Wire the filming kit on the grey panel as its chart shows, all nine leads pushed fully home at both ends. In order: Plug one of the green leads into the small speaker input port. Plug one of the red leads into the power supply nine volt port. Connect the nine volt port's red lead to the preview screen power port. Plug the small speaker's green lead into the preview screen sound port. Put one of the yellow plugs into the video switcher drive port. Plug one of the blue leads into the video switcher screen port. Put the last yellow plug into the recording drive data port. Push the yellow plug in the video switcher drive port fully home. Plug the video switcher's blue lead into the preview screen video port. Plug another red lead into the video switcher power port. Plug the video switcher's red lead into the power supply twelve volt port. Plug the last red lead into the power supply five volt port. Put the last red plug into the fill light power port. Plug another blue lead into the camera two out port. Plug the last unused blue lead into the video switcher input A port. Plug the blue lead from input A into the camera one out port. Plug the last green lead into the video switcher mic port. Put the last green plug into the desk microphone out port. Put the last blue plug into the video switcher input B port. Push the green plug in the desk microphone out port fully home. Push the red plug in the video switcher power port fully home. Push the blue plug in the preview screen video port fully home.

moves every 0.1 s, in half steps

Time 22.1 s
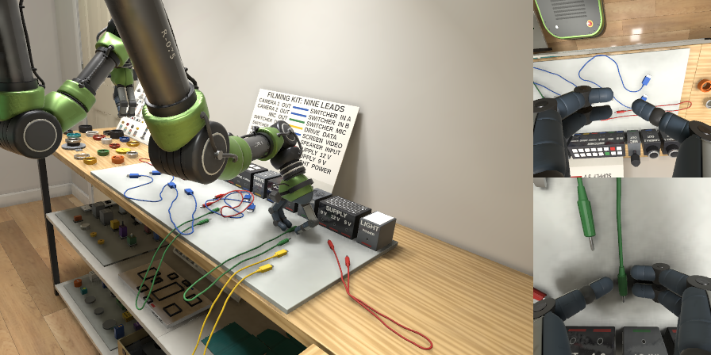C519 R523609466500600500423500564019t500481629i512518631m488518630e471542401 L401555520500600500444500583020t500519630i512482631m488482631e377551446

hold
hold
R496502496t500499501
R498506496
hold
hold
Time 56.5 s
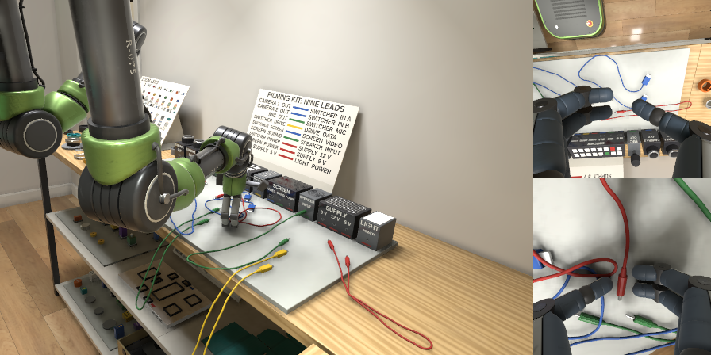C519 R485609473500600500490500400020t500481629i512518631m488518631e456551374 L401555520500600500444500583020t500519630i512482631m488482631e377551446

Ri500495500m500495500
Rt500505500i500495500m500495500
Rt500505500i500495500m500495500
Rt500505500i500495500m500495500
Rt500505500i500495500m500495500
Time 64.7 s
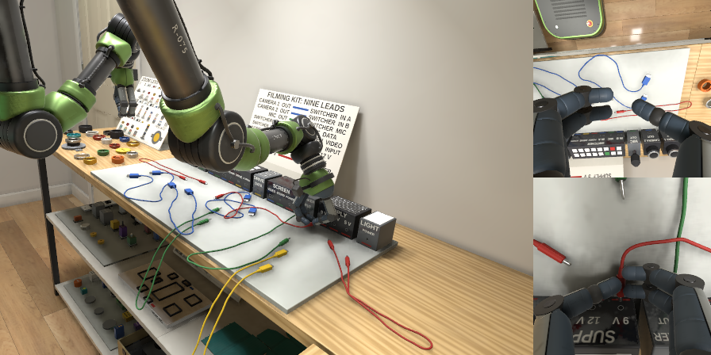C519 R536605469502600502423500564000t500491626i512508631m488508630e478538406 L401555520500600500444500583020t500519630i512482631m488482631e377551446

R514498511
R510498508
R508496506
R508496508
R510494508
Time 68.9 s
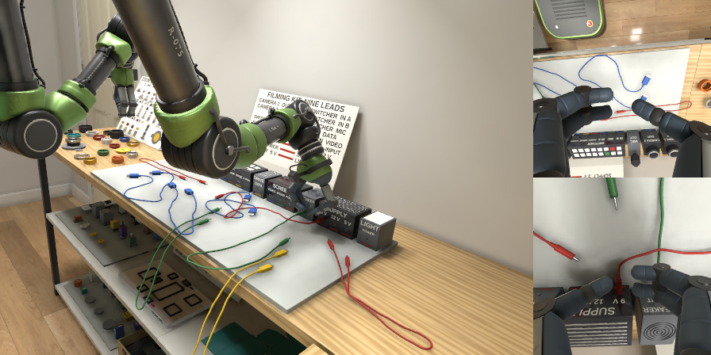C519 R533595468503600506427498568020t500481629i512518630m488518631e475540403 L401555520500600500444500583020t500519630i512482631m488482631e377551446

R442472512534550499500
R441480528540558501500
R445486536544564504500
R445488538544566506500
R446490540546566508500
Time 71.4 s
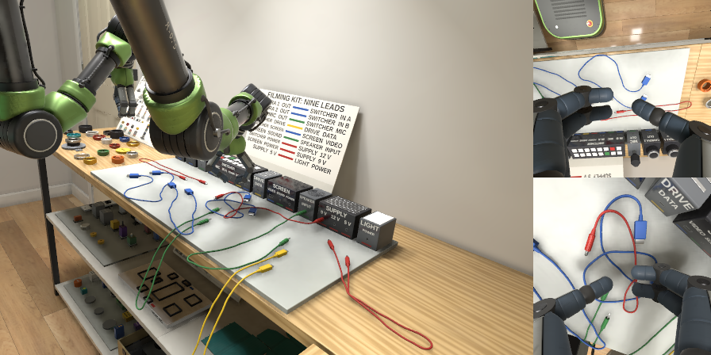C519 R480592502510599506599491486020t500481629i512518630m488518631e467536413 L401555520500600500444500583020t500519630i512482631m488482631e377551446

R451512534491564516500
R459512533495558514500
R463510529498550512500
R469508523500542510500
R475506519500534508500
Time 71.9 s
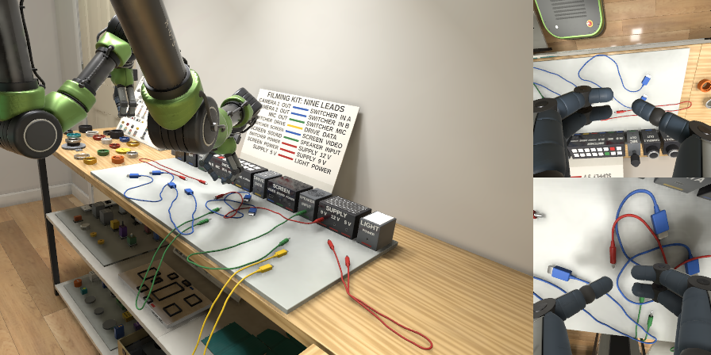C519 R473595508502600500588498452020t500481629i512518630m488518631e466534416 L401555520500600500444500583020t500519630i512482631m488482631e377551446

R481504515500528506500
R486504511500520504500
R490502506
R494500502502506500500
hold
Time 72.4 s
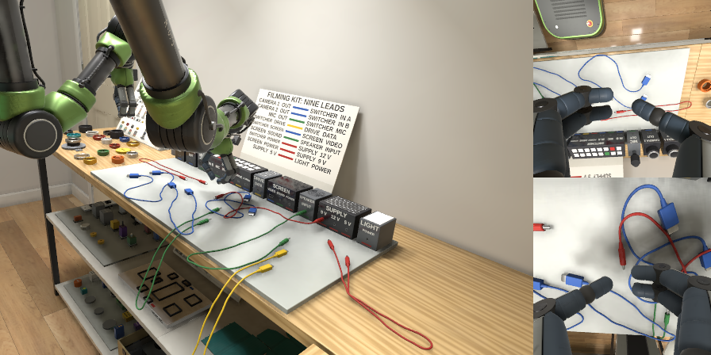C519 R470595511500600500582500443020t500481629i512518630m488518631e465534417 L401555520500600500444500583020t500519630i512482631m488482631e377551446

hold
hold
R504508500500498500500
R506518502500496502500
R512530508500492502500
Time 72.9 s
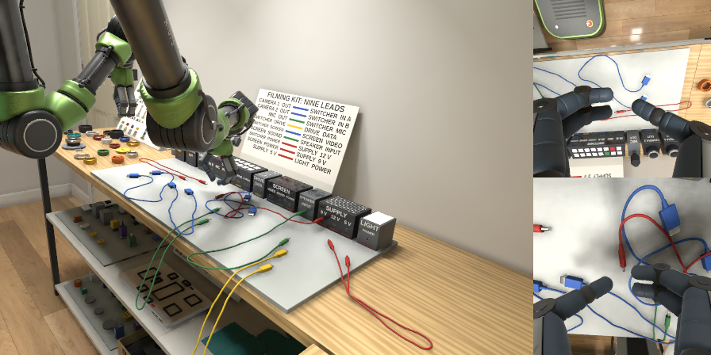C519 R471597511500600500582500443020t500481629i512518630m488518631e465534417 L401555520500600500444500583020t500519630i512482631m488482631e377551446

R514538511500490500500
R512542510500490500500
R510544508
R506542504
R504536500
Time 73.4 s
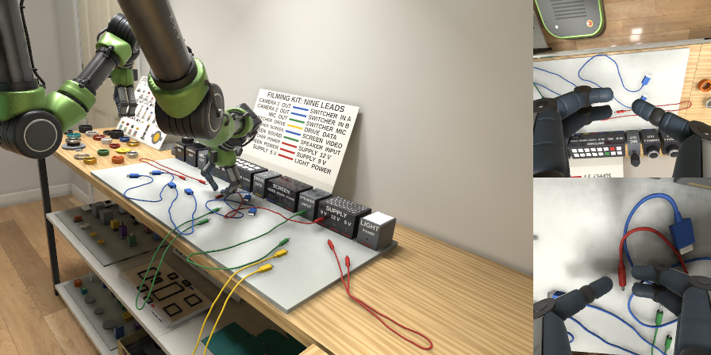C519 R473605513500600499585500447020t500481629i512518630m488518631e467529422 L401555520500600500444500583020t500519630i512482631m488482631e377551446

R502530498
R500522496
R500512498
hold
R500502498500498500500
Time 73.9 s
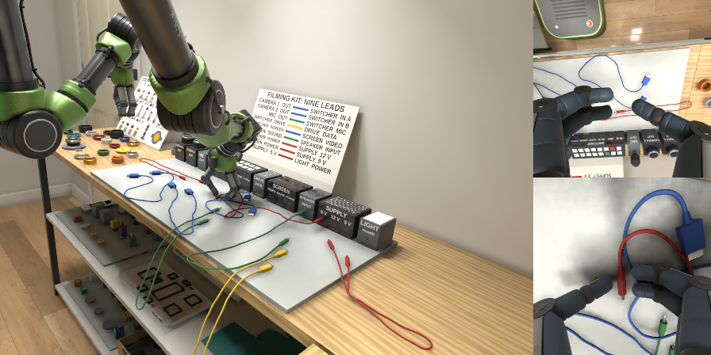C519 R473609513500600500585500447020t500481629i512518630m488518630e467528424 L401555520500600500444500583020t500519630i512482631m488482631e377551446

hold
hold
Ri500500501
Rt500504500i500496501m500496500
Rt500505500
Rt500505500i500495500m500495500
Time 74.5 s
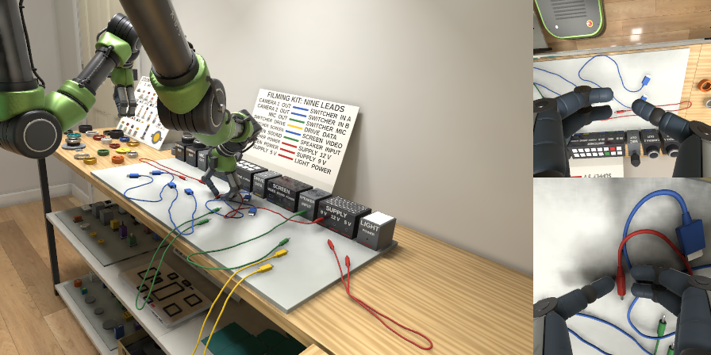C519 R473609513500600499585500448016t500484629i512517631m488516630e468528424 L401555520500600500444500583020t500519630i512482631m488482631e377551446

Rt500505500i500501500m500495500
Rt500505500i500501500m500495500
Rt500505500m500495500
Rt500502500m500495500
Rt500503498i500497499m500497498
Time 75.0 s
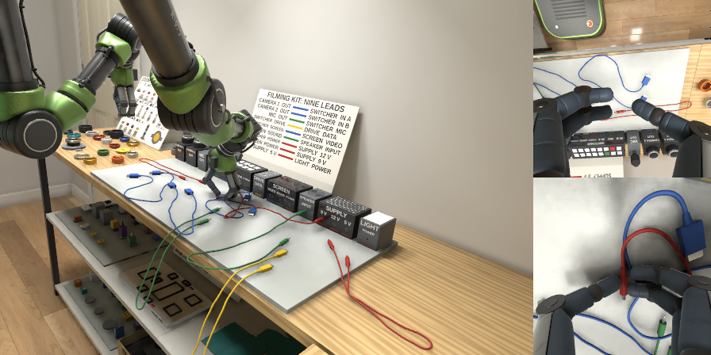C519 R473609513500600499585500448008t500490630i512518630m488512631e468528424 L401555520500600500444500583020t500519630i512482631m488482631e377551446

Rt500503498i500496499m500497498
R498500498
R498496498
R498494498
R498488498
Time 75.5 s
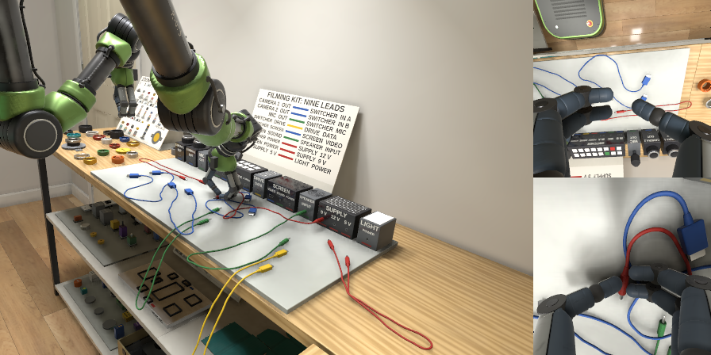C519 R473609514500600500585500448005t500492628i512515629m488511630e468528424 L401555520500600500444500583020t500519630i512482631m488482631e377551446

R500482496t500502499i500498500m500497499
R500472496t500503499m500496499
R500462496t500504498i500498499m500496498
R500454498t500504498i500497499m500495498
R500452498t500505497i500496498m500495497
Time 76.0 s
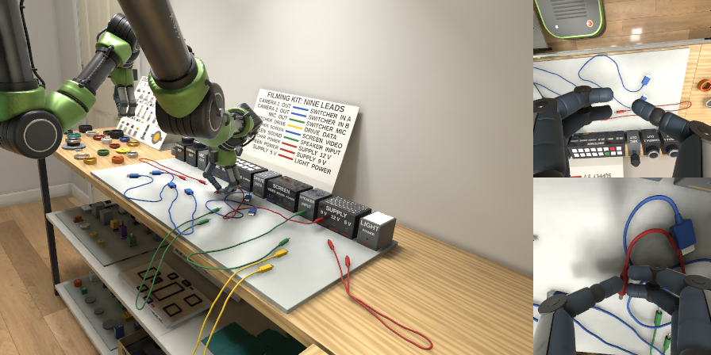C519 R473604514500600500585500448003t500492628i512515630m488511631e467529422 L401555520500600500444500583020t500519630i512482631m488482631e377551446

R500456498m500494497
R500468496t500505497i500495498
Rm500493496
Rt500506497
Rt500507496i500494497m500492496
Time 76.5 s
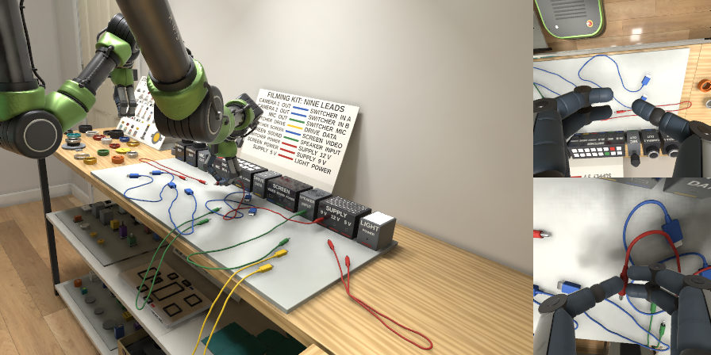C519 R473598513500600500585500448002t500493628i512514630m488511631e467530421 L401555520500600500444500583020t500519630i512482631m488482631e377551446

hold
hold
R503488480t500508495i500493496m500491495
R507476460502496500500
R512462436502494500500
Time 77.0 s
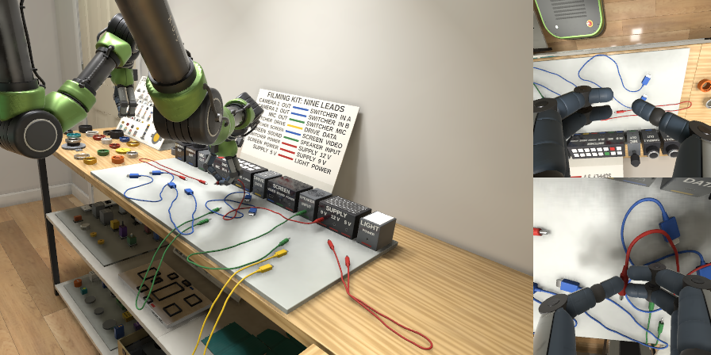C519 R473597512500600500586500448002t500493628i512514630m488511631e467532419 L401555520500600500444500583020t500519630i512482631m488482631e377551446

R517452417502490500500t500509495i500492496m500490494
R522440399500488500500
R524434387500484500500t500510493i500491495m500489493
R526432387500474500500
R526434391502464500500
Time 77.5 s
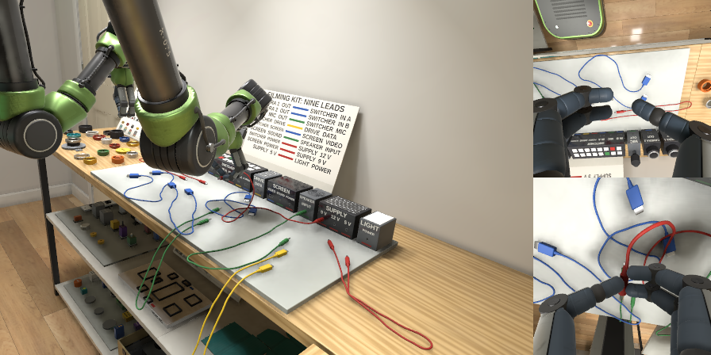C519 R477586494500600501590501456002t500493628i512514630m488511631e466541404 L401555520500600500444500583020t500519630i512482631m488482631e377551446

R526438399510456496500t500511492i500490494m500487492
R526442403520454495500
R525446407532460491500
R525446407544468488500t500512492i500488494m500486492
R525448407551474484500
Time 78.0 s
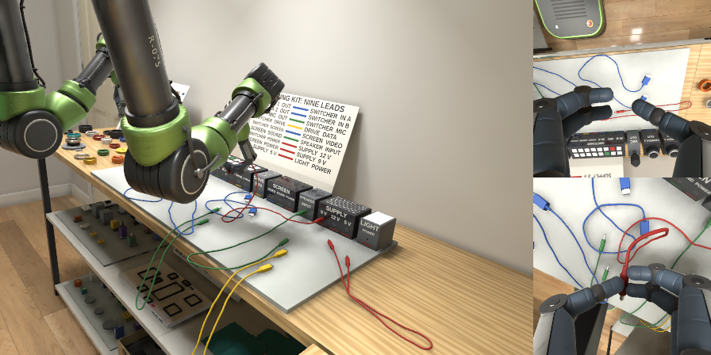C519 R483575476502599517598501482002t500493628i512514630m488511631e464547389 L401555520500600500444500583020t500519630i512482631m488482631e377551446

R523448407553476478500t500513491i500488493m500485491
R523452413551474472500
R523458421545470466500
R522472439538464455500
R522486453528458447500
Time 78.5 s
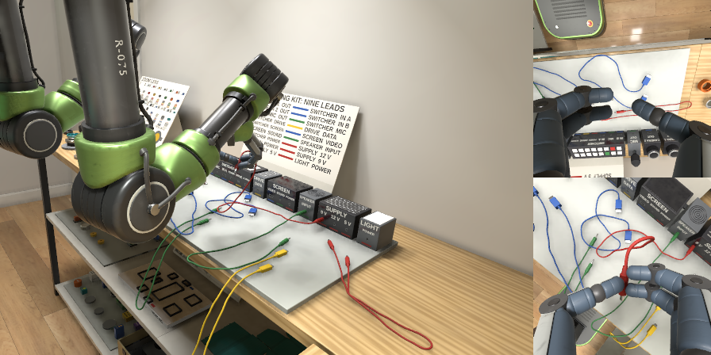C519 R488566460513586550599486499001t500493628i512514630m488510631e454551367 L401555520500600500444500583020t500519630i512482631m488482631e377551446

R521496467520454441500
R521500473512450436500
R519502477504450434500
R517502479498450434500
R515502481494450434500
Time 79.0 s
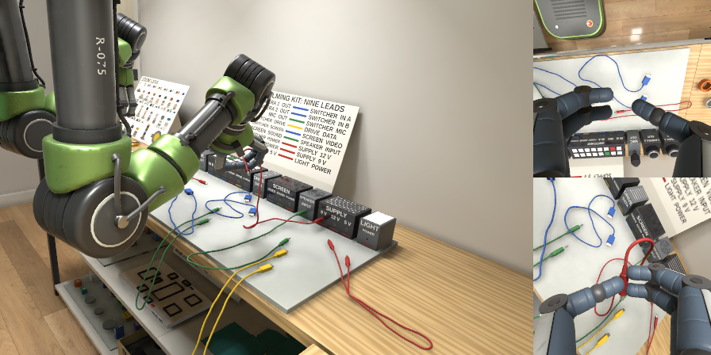C519 R492565455527572564580447526001t500493628i512514630m488510631e449551358 L401555520500600500444500583020t500519630i512482631m488482631e377551446

R513502482490448436500
R513502482486448437500
R513500482480448439500t500513492i500487492m500485490
R513500484476448439500
R513500484472448441500
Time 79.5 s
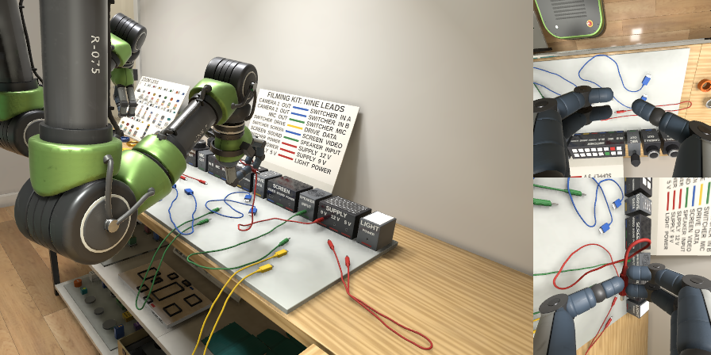C519 R495565452533565568538425554001t500493628i512513630m488510631e447551354 L401555520500600500444500583020t500519630i512482631m488482631e377551446

R513500484468448443500
R515500485464448447500
R515500485460448448500
R515500485456448450500
R517500485452450454500
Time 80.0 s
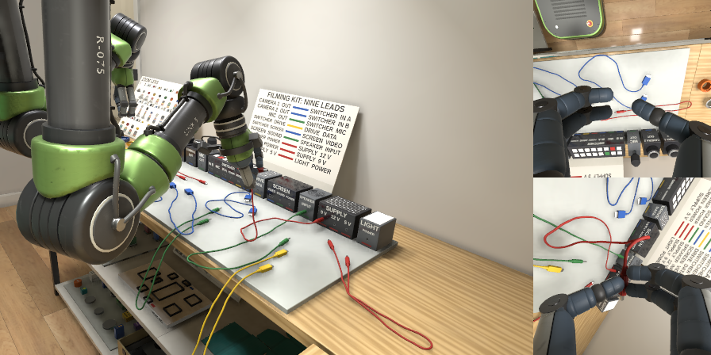C519 R498566450533569564488436576001t500493628i512513630m488510631e448551354 L401555520500600500444500583020t500519630i512482631m488482631e377551446

R517500487450450458500
R518508499449450466500
R519520515449452474500
R521534537448452486500
R520546553448454496500
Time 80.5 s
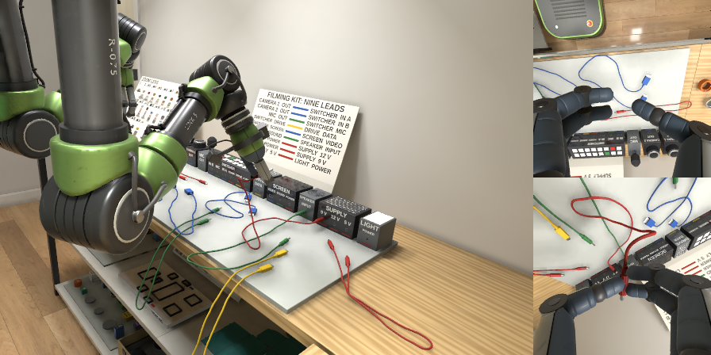C519 R502569450530582549450469581001t500493628i512514630m488510631e451551362 L401555520500600500444500583020t500519630i512482631m488482631e377551446

R522552565448458504500
R521558569448460510500
R521558573449462514500
R521560577451464516500
R519564583457468516500t500512493i500487491
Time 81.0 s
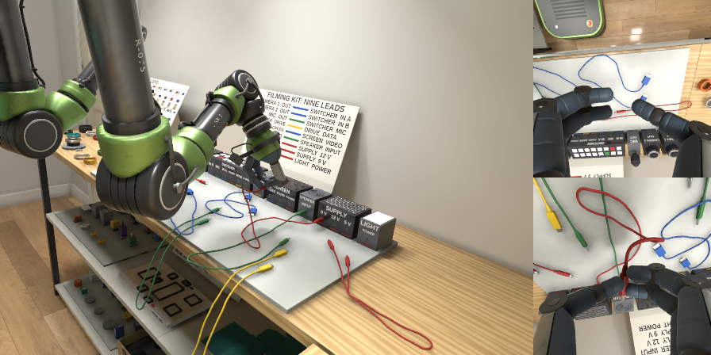C519 R506581463514596524430493571001t500493628i512514631m488510631e459549384 L401555520500600500444500583020t500519630i512482631m488482631e377551446

R517568589463472515500
R513572585470476513500
R511572578476480509500
R512570566482484507500
R516564555488490506500
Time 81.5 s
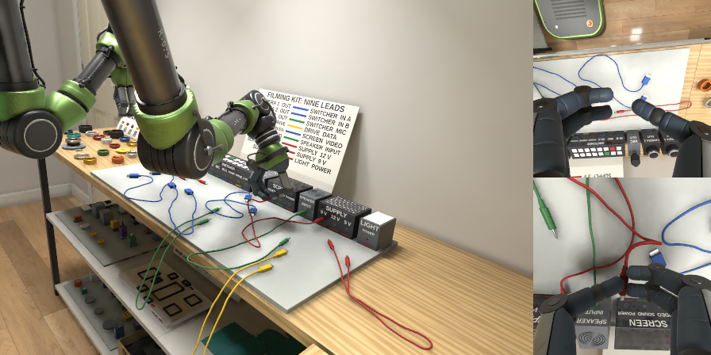C519 R509595479503600504419500559001t500493628i512514630m488510631e466541405 L401555520500600500444500583020t500519630i512482631m488482631e377551446

R520554543494494504500
R523544533498496502500
R521534525
R515524517
R510514508
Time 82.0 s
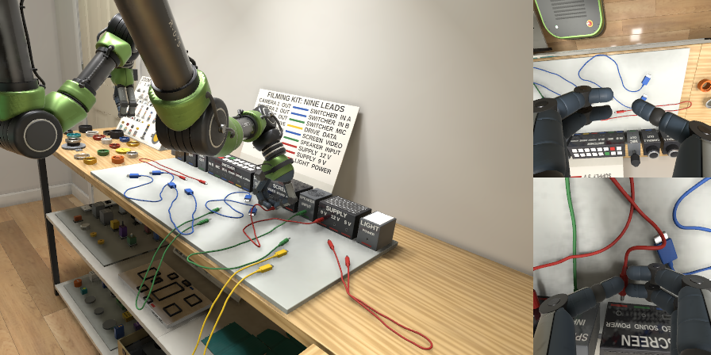C519 R513604487501600500417501556001t500493628i512513630m488510631e470534415 L401555520500600500444500583020t500519630i512482631m488482631e377551446

hold
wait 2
R500498498
hold
R502498500
R506498504500504500500
